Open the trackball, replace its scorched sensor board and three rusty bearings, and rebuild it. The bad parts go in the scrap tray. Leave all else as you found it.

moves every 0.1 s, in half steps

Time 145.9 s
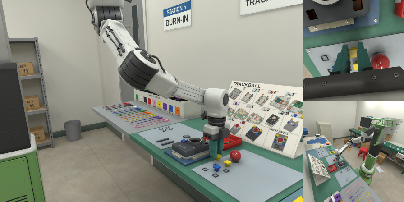C512 R559604452500600500586500551020e490512414

R496458510
R491446521e500476485
R482442544e502478488
R471446566e505488496
R465456582e509502505
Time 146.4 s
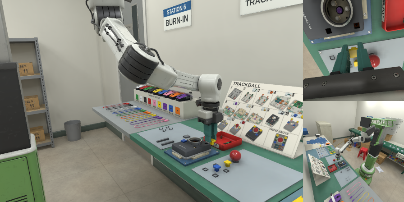C512 R555590463500600500586500550020e489508412

R462468587e512512512
R460480592e517522521
R459492590e520528527
R463512583e519534531
R472528568e514536533
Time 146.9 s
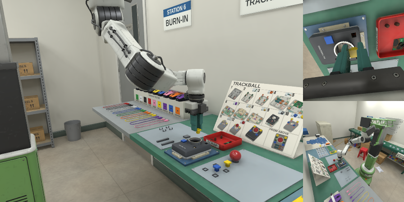C512 R545589485500600500586500551020e494514417

R483540542e504532526
R493544514e498522516
R498534501
R500518500
hold
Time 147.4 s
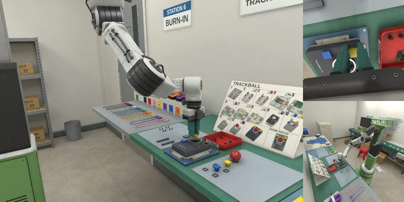C512 R544596488500600500586500551020e494519421

hold
hold
R500506500
R500514500
R500516500
R500512500
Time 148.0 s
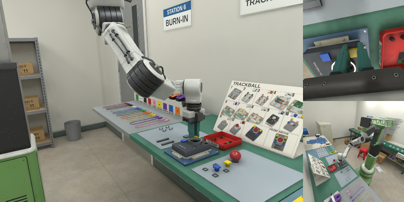C512 R544599488500600500586500551020e494520422

R500510500
R500516500
R500520500
R500522500
R500522500
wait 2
R500512500
R500502500500500500510
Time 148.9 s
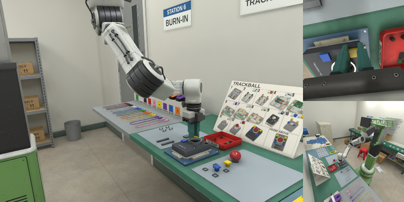C512 R544599488500600500586500551020e494520422

R500500500500500500507
hold
hold
R500496500
R500478500
